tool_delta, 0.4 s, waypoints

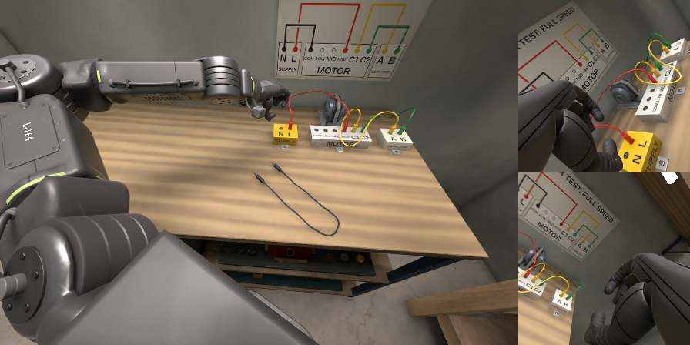R 348 108 212, 11 92 37, 27 -39 88, 13, tips 14 21 90, 14 58 91, 5 37 62, -8 34 55, -18 33 50. L 53 285 455, 28 92 27, -68 39 -63, 14, tips 14 -21 90, 15 -58 92, 5 -37 63, -8 -33 55, -18 -33 50. Base. Head 32 50. Camera 451, 0 77 64, 100 0 0

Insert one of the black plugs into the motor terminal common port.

R502500499500500500500t500500500i500500500m500500500r500500500l500500500 L499501499500500500501t500500500i500500500m500500500l500500500 B471561525
